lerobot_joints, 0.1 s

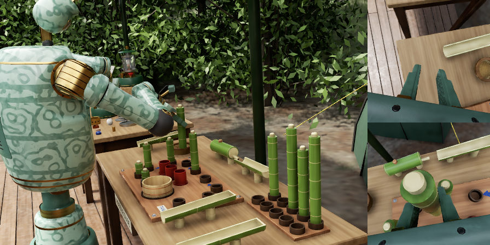R joints 58 11 -70 100 53 -127 -56, 539 -40 229, 69 -17 -70, -24 -97 0, 31. L joints 116 70 -119 128 97 -107 -35, 426 389 288, 30 38 -88, 79 -62 0, 28. Torso joints 374. Base. Camera -401 -1567 660, 51 83 -23, 84 -54 -8
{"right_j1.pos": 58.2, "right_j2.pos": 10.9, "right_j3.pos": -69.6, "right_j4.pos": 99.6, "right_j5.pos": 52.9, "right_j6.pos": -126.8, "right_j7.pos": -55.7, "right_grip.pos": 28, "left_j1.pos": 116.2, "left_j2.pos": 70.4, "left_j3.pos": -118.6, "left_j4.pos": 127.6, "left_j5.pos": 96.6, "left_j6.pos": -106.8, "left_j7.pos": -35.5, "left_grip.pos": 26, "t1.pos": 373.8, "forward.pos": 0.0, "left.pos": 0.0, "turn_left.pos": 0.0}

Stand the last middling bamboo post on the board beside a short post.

{"right_j1.pos": 62.8, "right_j2.pos": 2.8, "right_j3.pos": -73.4, "right_j4.pos": 83.6, "right_j5.pos": 47.6, "right_j6.pos": -114.5, "right_j7.pos": -60.6, "right_grip.pos": 0, "left_j1.pos": 116.2, "left_j2.pos": 70.4, "left_j3.pos": -118.5, "left_j4.pos": 127.7, "left_j5.pos": 96.6, "left_j6.pos": -106.8, "left_j7.pos": -35.5, "left_grip.pos": 26, "t1.pos": 373.8, "forward.pos": 0.0, "left.pos": 0.0, "turn_left.pos": 0.0}
